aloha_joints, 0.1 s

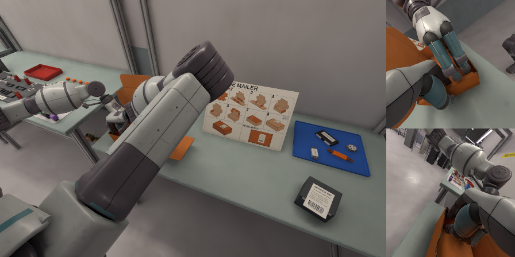R joints 139 17 -133 109 28 3 69, 605 174 80, 3 24 -97, 9 97 24, 20, tips 21 39 153, 30 78 155, 6 81 155. L joints 88 54 -66 100 102 -68 -56, 676 201 33, 0 1 -100, 2 100 1, 6, tips 20 -43 153, 30 -68 153, 6 -71 153. Torso joints 409. Base. Camera 133 -469 772, 65 29 -71, 38 -92 -3
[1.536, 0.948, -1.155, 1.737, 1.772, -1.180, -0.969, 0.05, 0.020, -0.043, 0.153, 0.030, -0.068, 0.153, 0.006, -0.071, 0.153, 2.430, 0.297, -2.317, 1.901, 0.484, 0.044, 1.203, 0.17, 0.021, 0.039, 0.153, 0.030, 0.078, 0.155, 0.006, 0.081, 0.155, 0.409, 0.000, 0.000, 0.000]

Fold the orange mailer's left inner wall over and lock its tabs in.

[1.536, 0.945, -1.156, 1.736, 1.773, -1.179, -0.970, 0.00, 0.022, -0.055, 0.150, 0.030, -0.064, 0.151, 0.006, -0.069, 0.152, 2.431, 0.297, -2.317, 1.901, 0.485, 0.044, 1.203, 0.16, 0.022, 0.039, 0.153, 0.030, 0.078, 0.155, 0.005, 0.079, 0.155, 0.409, 0.000, 0.000, 0.000]
